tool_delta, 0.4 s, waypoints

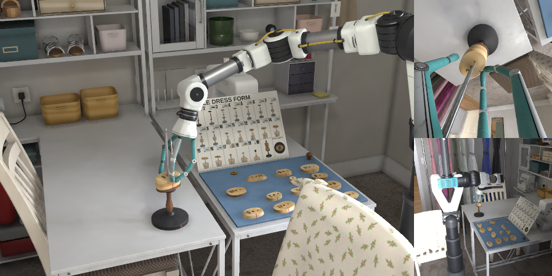R -120 765 1462, -24 94 -25, 66 -2 -75, 44, tips 0 -71 198, 6 4 199, -6 4 199. Base. Camera 1698, -1 39 92, 100 1 0

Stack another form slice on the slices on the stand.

R497502491500500500502t500500501i501501500m499500500 B500500500
